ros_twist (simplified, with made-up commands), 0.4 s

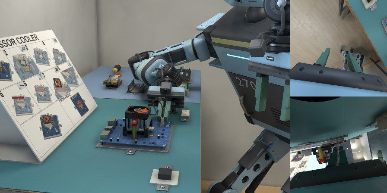R 476 -1 38, 55 76 -35, -81 59 0, 7. L 401 313 143, 0 0 -100, 1 -100 0, 54. Base. Camera 912 748 348, -43 -86 -28, -89 45 1

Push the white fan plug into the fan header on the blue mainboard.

right_twist: {linear: {x: 0.000, y: 0.000, z: 0.000}, angular: {x: 0.01, y: -0.01, z: 0.00}}
right_gripper: {position: 0.024}
left_twist: {linear: {x: 0.000, y: 0.000, z: 0.000}, angular: {x: 0.00, y: 0.00, z: 0.00}}
left_gripper: {position: 0.054}
cmd_vel: {linear: {x: 0.000, y: 0.000}, angular: {z: 0.000}}
